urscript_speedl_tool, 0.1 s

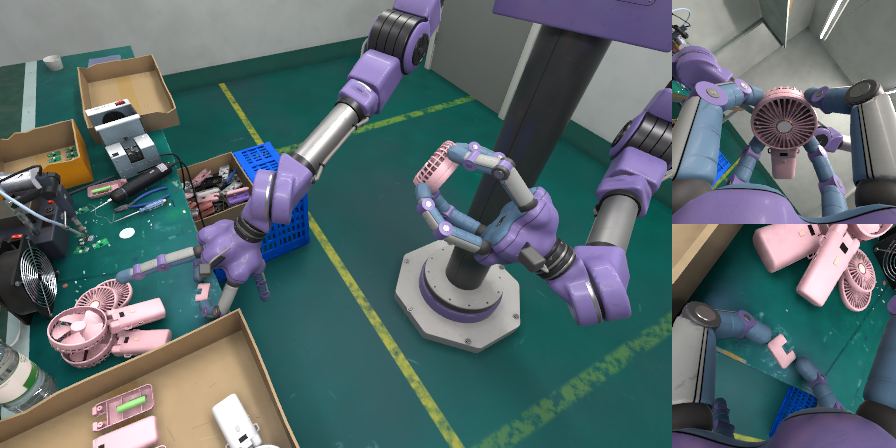R -257 645 406, -60 76 -24, -37 0 93, 48, tips 0 -33 162, 146 0 157, 1 34 163, -146 0 157. L 167 356 438, -76 -35 54, 15 -91 -38, 71, tips 0 46 178, 46 0 178, 0 -45 178, -45 0 178. Camera 649, 1 73 68, 100 -2 0

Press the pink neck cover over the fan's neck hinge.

speedl(in_tool([0.000, 0.000, 0.000, 0.00, 0.00, 0.00]), a=5) # right
rq_move(190) # right
set_thumb([0.000, 0.000, 0.000]) # right
set_index([0.000, 0.000, 0.000]) # right
set_middle([0.000, 0.000, 0.000]) # right
set_ring([0.000, 0.000, 0.000]) # right
speedl(in_tool([0.000, 0.000, 0.000, 0.00, 0.00, 0.00]), a=5) # left
rq_move(182) # left
set_thumb([0.000, 0.000, 0.000]) # left
set_index([0.000, 0.000, 0.000]) # left
set_middle([0.000, 0.000, 0.000]) # left
set_ring([0.000, 0.000, 0.000]) # left
